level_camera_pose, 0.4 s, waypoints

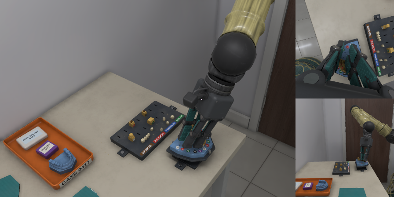R 74 542 506, -35 93 -11, -31 0 95, 15. Base. Camera 635, -4 63 77, 100 6 0
R518636377465593489469500595015 B500500500

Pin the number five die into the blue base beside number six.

R518638377465593489469500595009
